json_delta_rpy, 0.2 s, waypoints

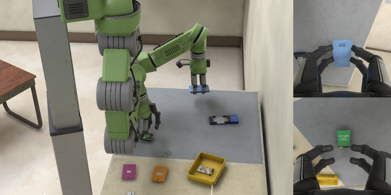R 189 -45 36, 17 -13 -98, 58 82 0, 38, tips 18 -27 131, 18 27 130, -18 26 130, -18 -27 130. L 449 175 61, 2 0 -100, 20 98 1, 41, tips 18 28 146, 18 -29 146, -18 -29 146, -18 29 146. Base. Camera -83 -1471 1181, 15 82 -56, 98 -21 -4

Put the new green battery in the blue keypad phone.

{"right": {"position": {"x": -4.2, "y": 6.9, "z": -0.5}, "rotation": {"roll": 0.3, "pitch": 0.5, "yaw": 0.1}, "thumb": {"thumb_x": 0.0, "thumb_y": 0.1, "thumb_z": 0.0}, "index": {"index_x": 0.0, "index_y": -0.2, "index_z": -0.1}, "middle": {"middle_x": 0.0, "middle_y": 0.3, "middle_z": 0.1}, "ring": {"ring_x": 0.0, "ring_y": -0.3, "ring_z": 0.1}}, "left": {"position": {"x": 0.0, "y": -0.2, "z": 0.1}, "rotation": {"roll": -0.1, "pitch": 0.0, "yaw": 0.0}, "grip": 0.21, "thumb": {"thumb_x": 0.0, "thumb_y": -24.0, "thumb_z": -8.1}, "index": {"index_x": 0.0, "index_y": 37.2, "index_z": -16.0}, "middle": {"middle_x": 0.0, "middle_y": 36.1, "middle_z": -15.0}, "ring": {"ring_x": 0.0, "ring_y": -37.9, "ring_z": -17.8}}, "base": {"forward": 0.1, "left": 0.0, "turn_left": 0.0}}
